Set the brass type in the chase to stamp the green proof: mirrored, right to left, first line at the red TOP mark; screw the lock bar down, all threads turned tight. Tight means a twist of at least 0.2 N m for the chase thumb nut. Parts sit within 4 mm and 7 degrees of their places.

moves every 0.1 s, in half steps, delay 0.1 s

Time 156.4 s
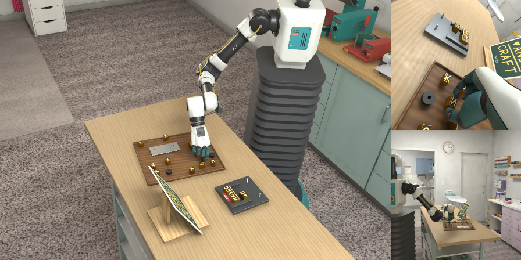C538 R521795583500600500524500403017t515524624i515570626m507544574r490540566l479539560e531749684

hold
R504496500
Rt500504500i500494500
hold
Rt500504500i500494500
Rt500504500i500494500
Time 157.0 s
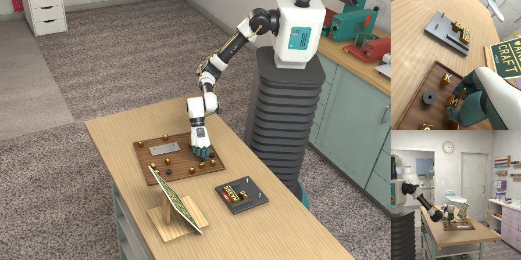C538 R522796583500600500524500403012t515528624i515565626m507544574r490540566l479539560e531749684

Ri500494500
Rt500499500i500498499
Rt501510497i502488496m500500499r500500499l500500499
Rt502521493i504479491m500500497r500500497l501500497
Rt503529489i505474488
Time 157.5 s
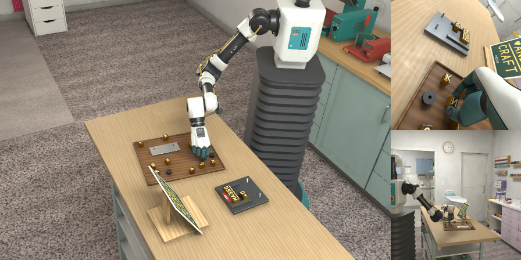C538 R522796583500600500524500403009t515528624i516561625m507544573r490540565l479539559e531749684

Rm500500497r500500497
Ri504474489m500500497r500500497l501500497
Rm500500497
Rm500500497r500500497
Ri503473488m500500497r500500497l500500498
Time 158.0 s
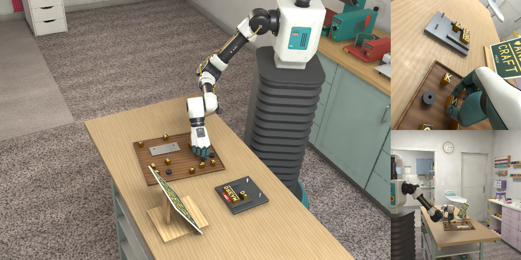C538 R522796583500600500524500403007t514530624i518561626m507544568r490540561l480539555e531750684

hold
R502494500t505527490m500500497r500501498l500501498
R502486500
R502474500m500500497r500501498
R502452502
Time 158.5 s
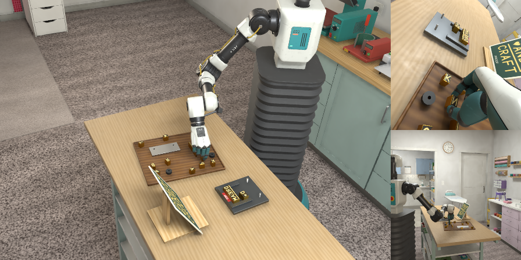C538 R522794583500600500524500403007t514530624i516561626m507544564r490541558l479540552e531749684

R504438500500504500500t505527490m500501498r499501499l500501499
R513440487500516500500
R522452474500532500500
R533472459500550500500r500502499l500501499
R540486451500562500500
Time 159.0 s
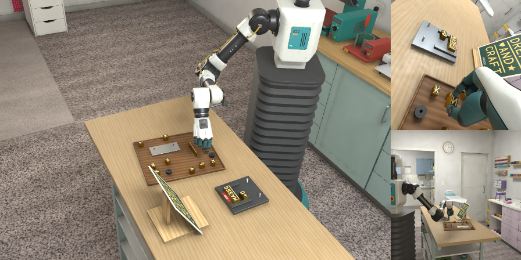C538 R524782580500600500508500400008t515530624i516561626m507545562r490542556l479541551e530748682

R546496444500568500500
R548496442502570500500
R548498444502570502500
R546496444502570502500
R548498444500570502500
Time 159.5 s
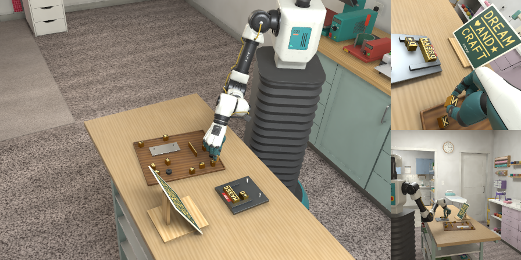C538 R535782566501600500450501414008t515530624i516561626m507545562r490543556l478542551e561761662

R546496446500568502500
R546496448500566502500
R542496451500562502500
R533496463500546502500
R522496478500530502500
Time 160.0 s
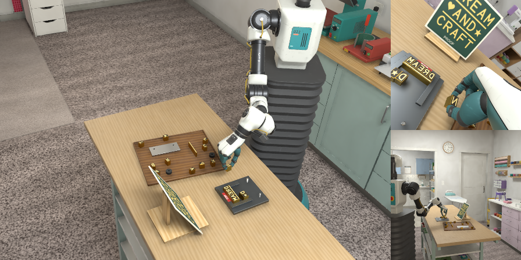C538 R546782552500600500411500455008t515530624i516561626m507545562r490543556l478542551e584753641

R511496491500514500500
hold
R502496504500500500500
hold
hold
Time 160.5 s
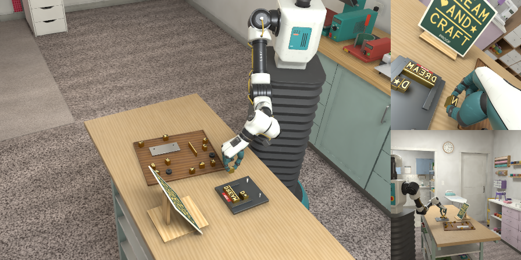C538 R547782550500600500407500464008t515530624i516561626m507545562r490543556l478542551e587749637

hold
B501500501
B506498510
Rt505527490i504474488 B513496524
B518495533
B516495528
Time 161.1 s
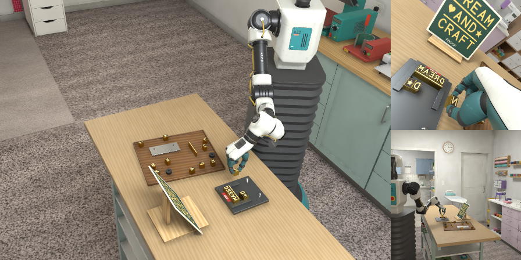C538 R553781544500600500409500459008t516530624i516561625m507545562r490543556l478542551e587749633

B508497514
hold
hold
hold
hold
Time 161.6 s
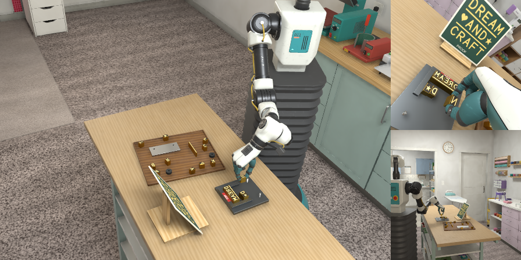C538 R557781538500600500410500456008t518530624i516561625m507545562r490543556l478542551e589750627

hold
hold
hold
hold
hold
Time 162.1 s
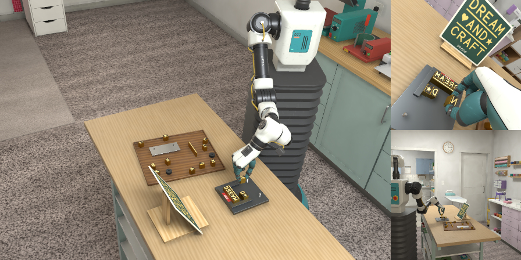C538 R557782537500600500410500456008t518530624i516561625m507545562r490543556l478542551e589749627

R502496502t502527490
R499504492500498502500
R497514482498498502500
R497524482498498502500
R499526490498498502500
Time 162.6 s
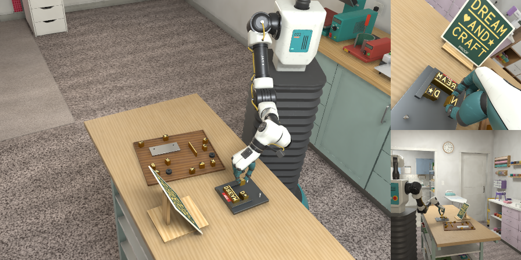C538 R557784535499600500411499455008t517530624i516561625m507545562r490543556l478542551e589748626

R502530496
R502532500
R500524500t501527490
R498512496
R499502492
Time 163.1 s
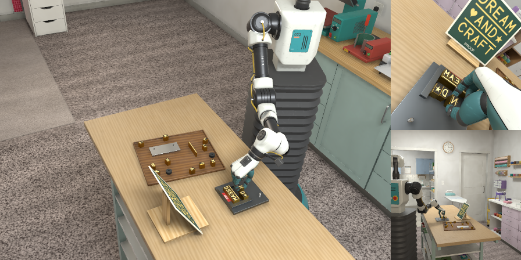C538 R556792533498600499411498455008t517530624i516561625m507545562r490543556l478542551e588748626

R501498490
R504496494
R506496496
hold
hold
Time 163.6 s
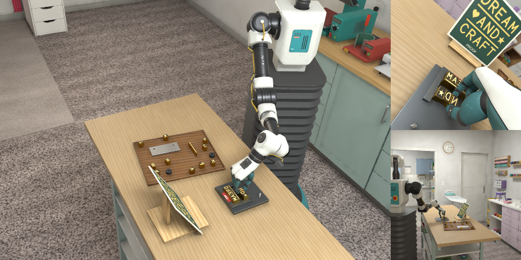C538 R556793531498600499411498455008t516530624i516561625m507545562r490543556l478542551e588746623

hold
hold
hold
R502494502
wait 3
Rt501514496i502486495
Rt500499500i500499500
Rt500498500i500502500
Rt500496500i500504500
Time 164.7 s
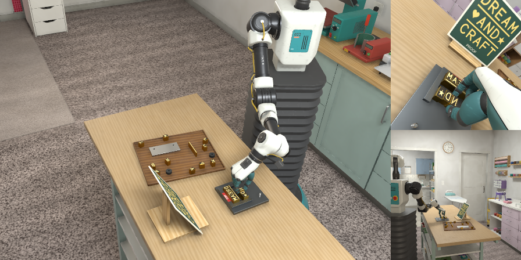C538 R556793531498600499411498455010t516529624i516562626m507545562r490543556l478542551e588746623

Rt500496500i500504500
Rt500497500
Rt500499500i500503500m500499504r500499502l500499501
Rt500501500m500499506r500498506l500498505
R502492502i499501500r500498504l500499504
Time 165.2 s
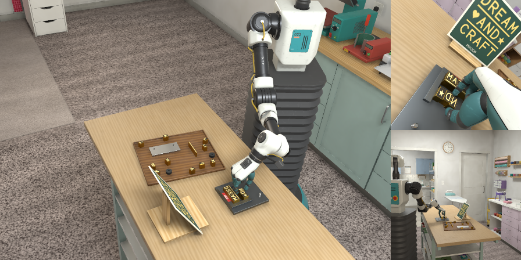C538 R556793531498600499411498455016t516525624i516567626m507545564r490543557l478541551e588746623

R502482502m500500506l500499503
R500464504500498500500t500503499i500496499m499499507r500499506l501499505
R496448506500494500500t499502500i500499500m499500505r500499505l501499504
R483448513500482500500m500500503l501500504
R466462523500466500500m500500501r500500502
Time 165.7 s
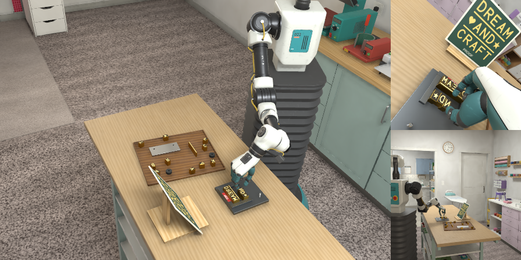C538 R556785531499600499412498452012t515527624i515566625m506543573r490540565l479539559e588746624

R448480534500450500500l500500501
R437492541500438500500
R431500543500432500500
R431502543500430500500
R433500541500430500500
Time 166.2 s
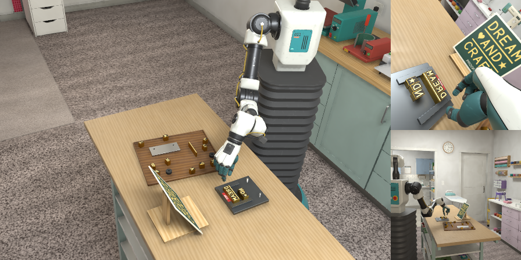C538 R541783540499600499446499416012t515528624i515567626m506543574r490540566l479539560e572755636

R435500541500430500500
R433502543502430500500
R431502543502430500500
R431500543500430498500
R431502543500432498500
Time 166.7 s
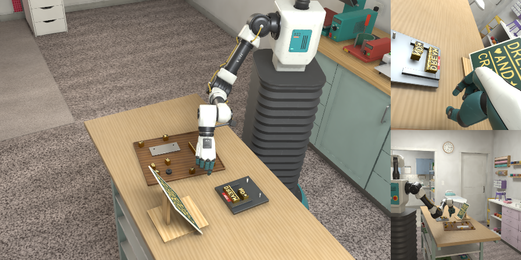C538 R523784551499600500506500400012t515528624i515567626m506543574r490540566l479539560e541751650

R431500541500434498500
R435500539500436500500
R446498532500446500500
R464500523502462500500
R481498513502478500500
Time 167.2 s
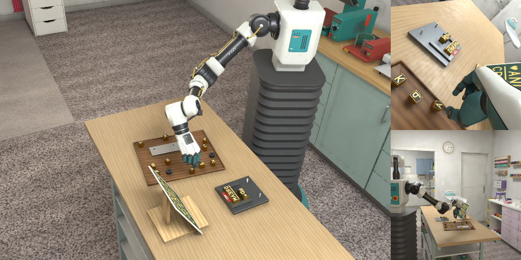C538 R507784560500600499557500418012t515528624i515567626m506543574r490540566l479539560e524737652

R494496506500490500500
R500496504
hold
hold
R508504505
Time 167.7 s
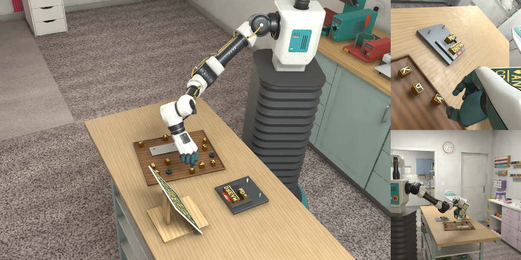C538 R505784561500600500562500422012t515528624i515567626m506543574r490540566l479539560e523735650

R513512507
R519526511500502500500
R523534510
R519536511
R508528505500500500500
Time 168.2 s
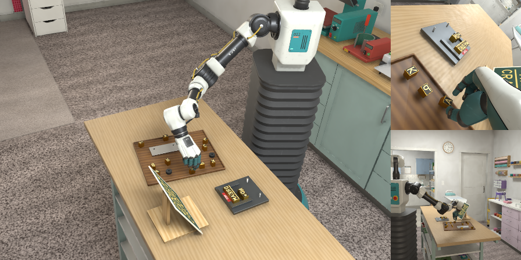C538 R509791563500600500562500421012t515528624i515567626m506543574r490540566l479539560e524738653

R504522504
R504512500
R502504502
hold
hold
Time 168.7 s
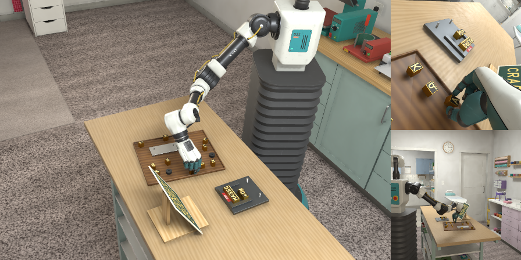C538 R510796563500600500562500421012t515528624i515567626m506543574r490540566l479539560e526740652

Rt500505500i500494500
hold
Ri500493499
Rt500504500i501493499
Rt500504500i500498500
Rt500505498i501494498r500500499
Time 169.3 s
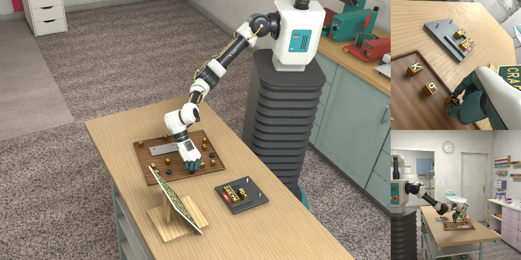C538 R509796563500600500562500421005t515532624i515561626m506543574r490540566l479539560e526740653

Rt502516495i503484494m500500497r500500497l500500498
Rt503525489i505474488l501500497
Rt503527489i505474488m500500497r500500497
Rt503527489i505473488m500500497r500500497l501501497
Rm500500497r500500497
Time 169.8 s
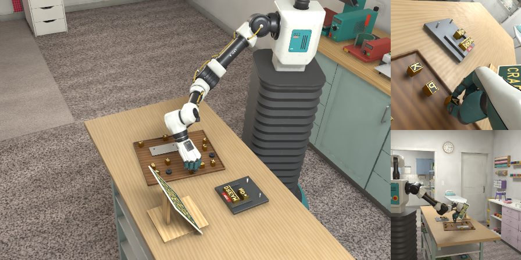C538 R509796563500600500562500421002t515534624i516559625m506543571r490540563l479539557e526740653

Rm500500497r500500497l501500498
Rm500500497r500500497l500500498
R502494502
R502484502m500500497r500501497l500500498
R502470502
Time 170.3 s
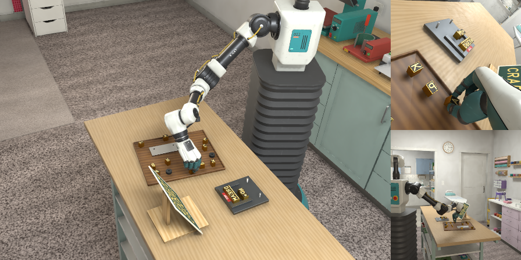C538 R510795563500600500562500421002t515534624i516558625m506544567r490540559l479540554e526740653

R504450502500502500500m500500497l500501498
R508436499500506500500
R524438494500520500500t504527488m500501498r499501499
R545454491500536500500
R567474485500554500500m500501499r499501499l500501499
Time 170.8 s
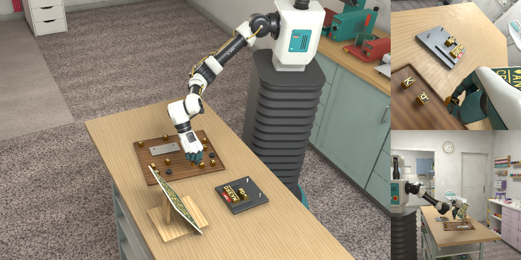C538 R512783562500600500554500416002t515534624i516558625m506544563r490541557l478541552e522737656

R581488480500566500500
R590496475500572498500
R590496473500572500500
R588496473500572500500
R588496473500574500500
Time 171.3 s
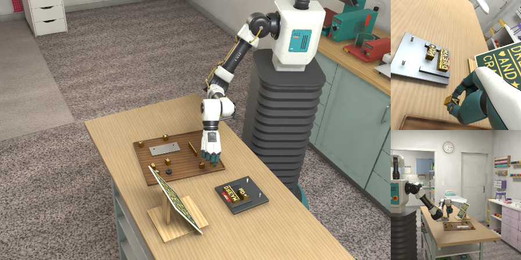C538 R533781556500600500498500400003t515534624i516559626m507545563r490542556l478542551e538753658

R588496475500574500500
R589496477502574502500
R591498477502574502500
R590498475502572500500
R588498475502568500500
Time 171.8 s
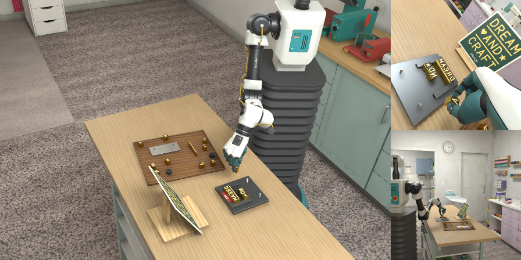C538 R555781550501600499437500422003t515534624i516559626m507545563r490542556l478542551e578761645

R581496478502564502500
R563496485500550502500
R539494491500532502500
R520496496
R508496499500504500500
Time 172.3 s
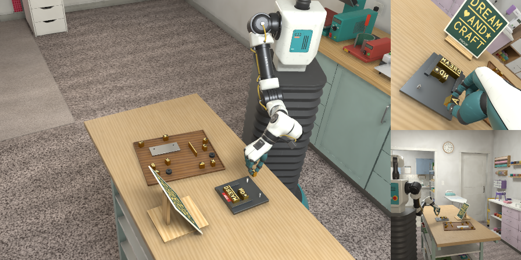C538 R570781545500600500410500456003t515534624i516559626m507545563r490542556l478542551e599753635

hold
hold
R509504491500502500500
R514512479500504502500
R518518473
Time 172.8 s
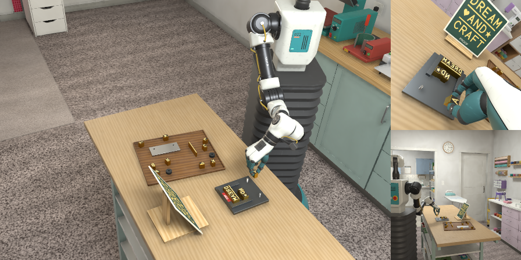C538 R571782544500600500409500458003t515534624i516559626m507545563r490542556l478542551e600752633

R516522473498502502500
R511530485
R506534496
R502530502
R502520504t503520493i504479491r500501500
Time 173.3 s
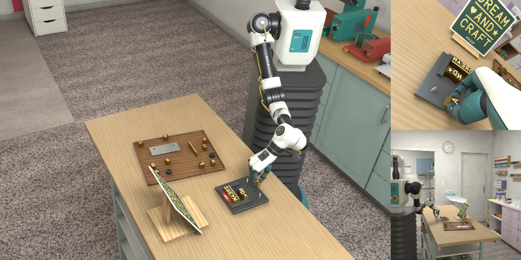C538 R574791539498600500409499459003t515534624i516559626m507545563r490542556l478542551e600750630

R502508502t501507498i501493498
Rt500499500i500501500r500499500
Rt500497500i499503500r500499500
Rt500495500i499505500
Rt500489500i499512499m500498503r500499504l500499504
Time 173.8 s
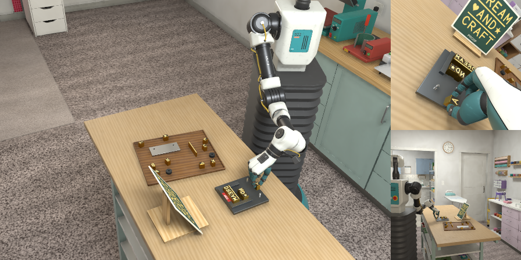C538 R574793539499600499409498459007t515531624i516561626m507545563r490542556l478542551e600750630

Rt500491500i499510499m500499503l500499503
Rt500494500i500506499m500499508r500499507l501498506
Rt500499500i500501500m500501507l500500503
Rm500500506r500499503l500500503
Rm500500504r500500502l500500502
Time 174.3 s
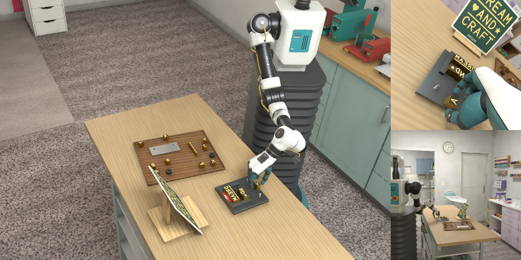C538 R574793539499600499409498459020t515522624i515571625m507544571r490540563l478540556e600750630

R500496504500494500500r500500502
R500496504500482498500
R500498504502456498500r500500502l501500501
R500498502502430498500
R498498502500410500500
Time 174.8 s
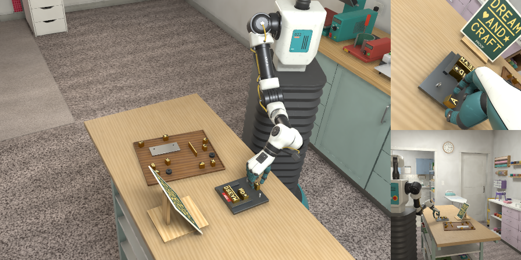C538 R574793540500600501420500440020t515523624i515571625m507543574r490540566l478540559e599752633

R498496502498400500500l500499501
R500496504498394500500
R502496502498392500500
R502496502500396500500
R502496502500404498500
